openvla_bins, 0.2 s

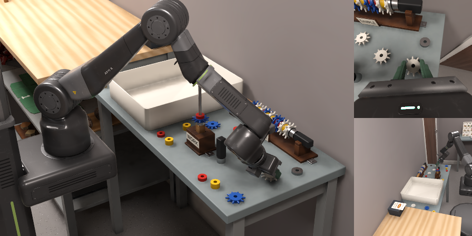R 277 158 1657, 47 41 78, 74 30 -60, 36. Base. Camera 979, -4 -87 -49

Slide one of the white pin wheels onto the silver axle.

117 104 125 128 128 128 62 128 128 128
